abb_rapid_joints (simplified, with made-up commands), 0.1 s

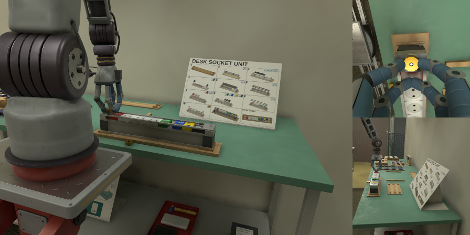R joints -16 15 139 -8 27 25, 624 78 98, 0 -7 -100, 100 -3 0, 17, tips 18 -16 145, 18 17 146, -18 5 145, -18 -4 146. Torso joints 392. Base. Camera -65 -368 322, 91 27 -30, 30 -95 4
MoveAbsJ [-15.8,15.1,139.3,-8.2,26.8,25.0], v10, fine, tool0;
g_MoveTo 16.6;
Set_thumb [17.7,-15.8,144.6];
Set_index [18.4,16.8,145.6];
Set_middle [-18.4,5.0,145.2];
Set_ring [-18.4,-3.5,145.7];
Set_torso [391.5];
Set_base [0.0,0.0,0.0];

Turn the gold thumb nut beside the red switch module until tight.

MoveAbsJ [-15.7,15.1,139.0,-7.5,27.8,31.7], v30, fine, tool0;
g_MoveTo 1.7;
Set_thumb [18.7,22.0,118.6];
Set_index [18.4,-36.4,100.7];
Set_middle [-18.4,-43.5,94.9];
Set_ring [-18.4,47.5,92.3];
